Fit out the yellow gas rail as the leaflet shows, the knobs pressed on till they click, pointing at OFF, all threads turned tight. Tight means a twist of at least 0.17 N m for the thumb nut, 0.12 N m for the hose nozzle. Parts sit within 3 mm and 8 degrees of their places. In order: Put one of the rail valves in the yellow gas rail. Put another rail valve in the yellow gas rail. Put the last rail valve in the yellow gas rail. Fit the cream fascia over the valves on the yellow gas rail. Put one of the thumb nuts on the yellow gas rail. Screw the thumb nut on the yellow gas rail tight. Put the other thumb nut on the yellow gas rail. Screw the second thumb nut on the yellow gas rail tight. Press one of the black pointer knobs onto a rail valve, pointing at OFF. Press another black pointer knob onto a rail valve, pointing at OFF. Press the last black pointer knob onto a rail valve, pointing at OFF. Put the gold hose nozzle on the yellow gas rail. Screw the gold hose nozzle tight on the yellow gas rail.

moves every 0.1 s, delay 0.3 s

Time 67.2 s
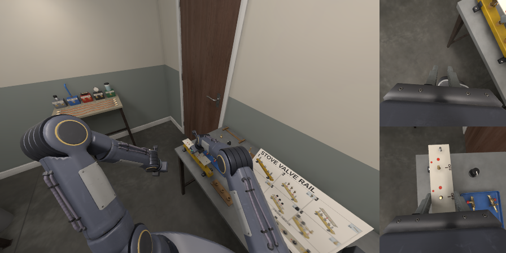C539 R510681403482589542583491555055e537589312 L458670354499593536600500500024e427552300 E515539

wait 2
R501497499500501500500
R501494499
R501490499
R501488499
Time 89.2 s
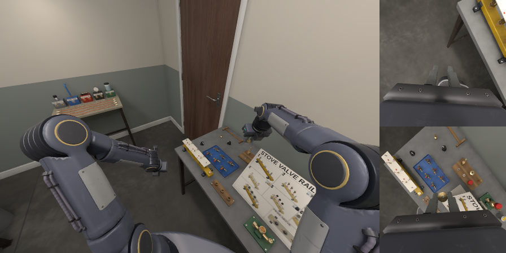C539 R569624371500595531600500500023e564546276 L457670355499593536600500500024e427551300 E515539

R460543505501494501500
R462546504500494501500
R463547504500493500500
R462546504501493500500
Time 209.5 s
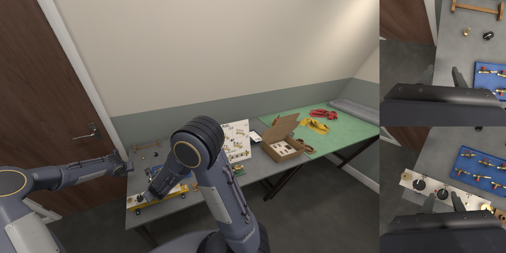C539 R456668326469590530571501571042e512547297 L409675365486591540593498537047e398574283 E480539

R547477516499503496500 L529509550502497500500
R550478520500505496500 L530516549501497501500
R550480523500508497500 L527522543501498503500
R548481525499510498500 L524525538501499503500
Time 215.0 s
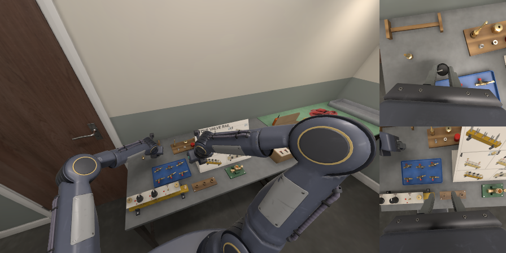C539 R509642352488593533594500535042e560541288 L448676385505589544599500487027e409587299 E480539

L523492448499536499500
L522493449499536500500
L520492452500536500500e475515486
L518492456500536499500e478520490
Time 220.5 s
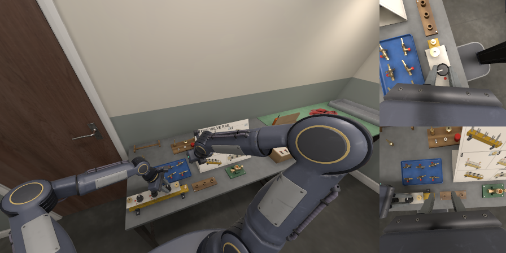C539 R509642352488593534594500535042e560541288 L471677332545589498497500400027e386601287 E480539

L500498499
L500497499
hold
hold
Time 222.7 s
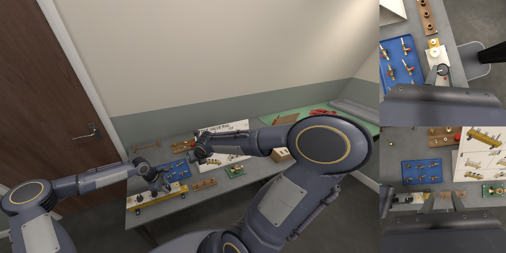C539 R509642352488593534594500535042e560541288 L471677332545589498497500400027e386601287 E480539

L500500499
hold
hold
hold
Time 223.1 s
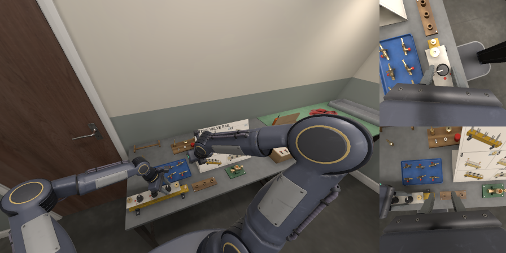C539 R509642352488593534594500535042e560541288 L471677332545589498497500400042e386601287 E480539

hold
hold
hold
hold
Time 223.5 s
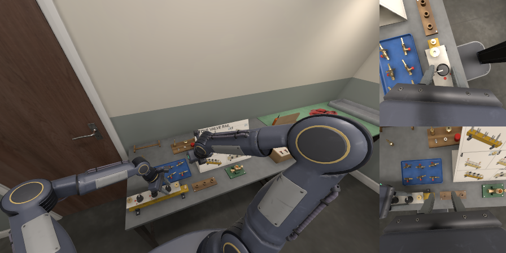C539 R509642352488593534594500535042e560541288 L471677332545589498497500400042e386601287 E480539

hold
R499494504 L500495499
R496489509 L499491499
R493481517501500501500 L497486500500498501500
R491475523502500501500 L492482502501496503497
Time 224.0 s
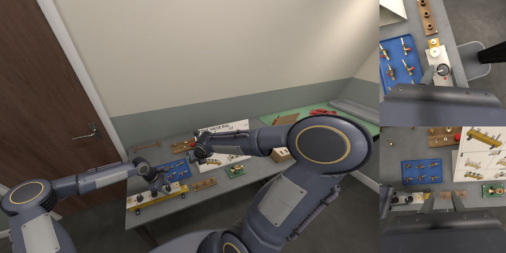C539 R509642353488593533594500535042e560541288 L471677332545589498497500400042e386600287 E480539

R491472526 L484477506502493506500
R490473525501500501500 L475475510503489508500
R492479519502500501500 L464476515505483511500
R495486512 L456478520507478512496e503465479
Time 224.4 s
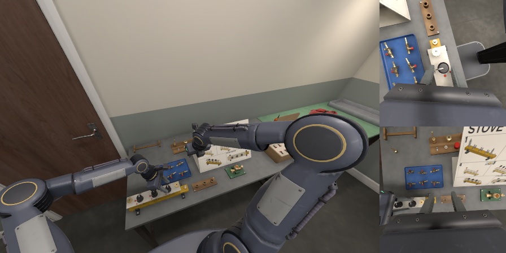C539 R505632363487593535594500535042e559541290 L467669333540591503503501400039e386593284 E480539

R498492505 L454482526507474511500e505472483
L457490531506473508500e507483493
L460497539505471504500
L464504545504470501500
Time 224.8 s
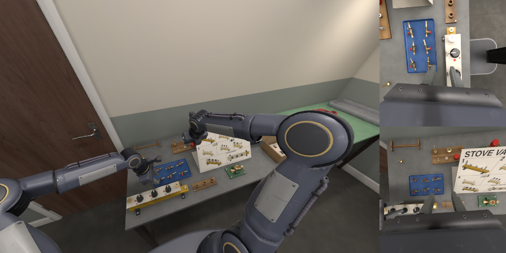C539 R502626369486592536594500535042e558542292 L452661340524595518528511405035e387579275 E480539

L467510548503470498500
L470514549503470497500
R500499499 L472517548503469495500e509522526
L474520547504469494500e509526526
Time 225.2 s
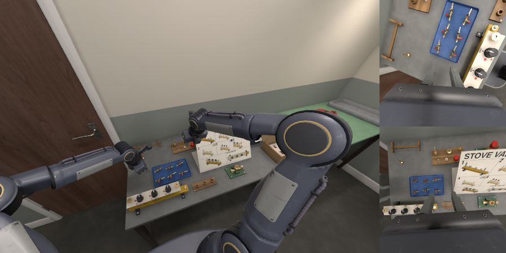C539 R502625369486592536594500535042e558541292 L435661358509595531565518426035e391578279 E480539

L474524545505469493500e512528527
L476527544505469493500e514531527
L479529540505470493500
L482530535505473493500
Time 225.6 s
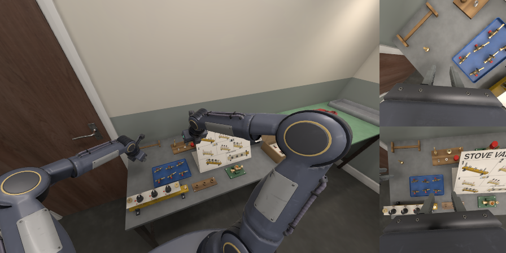C539 R502625369486592536594500535042e558541292 L421670381499593538595513470035e395588290 E480539

L486527528505479493500
L490522520504485495500
L495516511502491497500
L498510504501496499500
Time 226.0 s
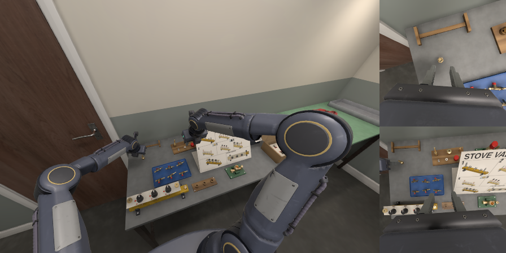C539 R502625369486592536594500535042e558541292 L413682397493590542599503510035e401601300 E480539

hold
hold
L500499499
hold
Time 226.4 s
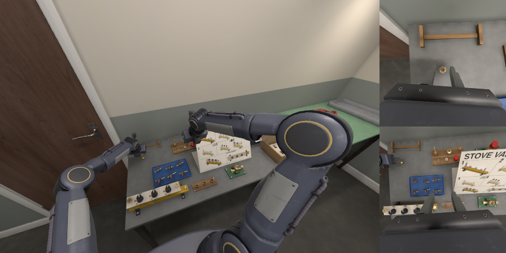C539 R502625369486592536594500535042e558541292 L411687400492590543598500518035e404606302 E480539

hold
hold
L501499499
hold
L501499499
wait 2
L500501499
L500504499
L501508499
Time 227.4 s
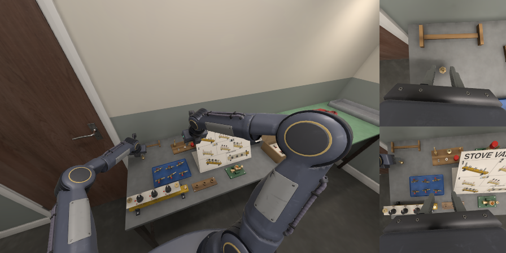C539 R502625369486592536594500535042e558541292 L411687401492590544598500518035e404606303 E480539

L501511498
L502512498
L501512498
L501509499
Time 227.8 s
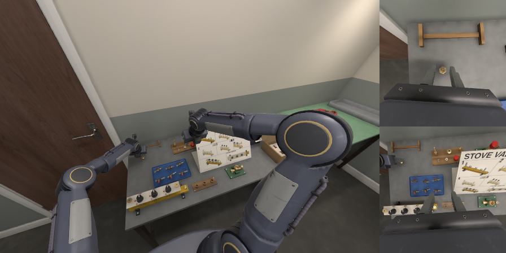C539 R502625369486592536594500535042e558541292 L411691400492590544598500518035e404608303 E480539

L500506499
hold
L500500499
L500499499501500500465
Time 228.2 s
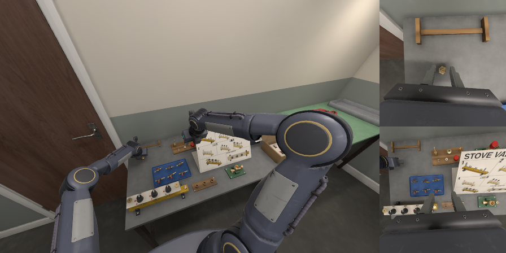C539 R502625369486592536594500535042e558541292 L412695400492590544598500518035e405610304 E480539

hold
hold
hold
hold
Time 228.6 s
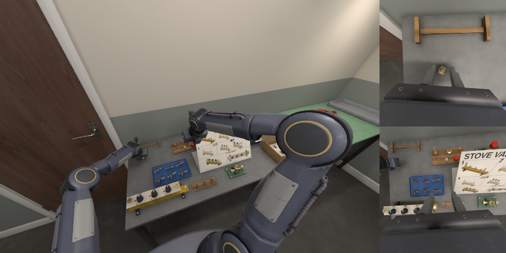C539 R502625369486592536594500535042e558541292 L412695400492589544598500518035e405610304 E480539

hold
hold
hold
hold
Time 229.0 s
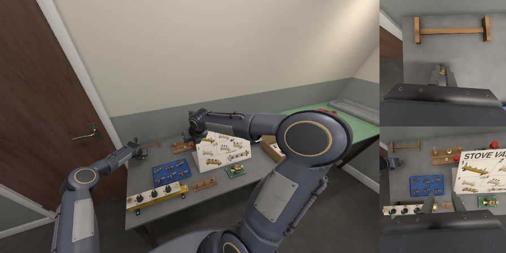C539 R502625369486592536594500535042e558541292 L412695400492589544598500518009e405610304 E480539

hold
L501496499
L501491498
L502484497
L505479496500501500500e497488496
L513473492500503500500e496483495
L520469487500505500500
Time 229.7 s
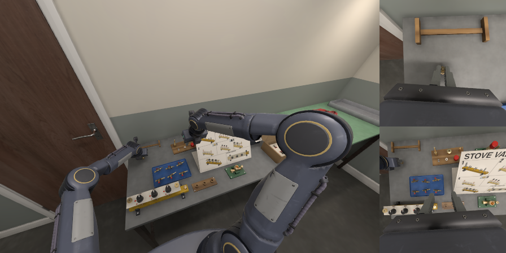C539 R502625369486592536594500535042e558541292 L412693400492589544598500518009e404608303 E480539

L530465482500508500500
L538465477499510500500
L545469473499512500500
L548474471500513500500e501475489
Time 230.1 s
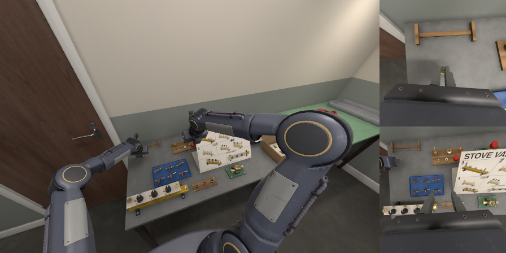C539 R502625369486592536594500535042e558541292 L421679395495589545599500511009e403596299 E480539

L550480469500514499500
L553486467500515499500
L555492466500516500500
L556496464500517500500
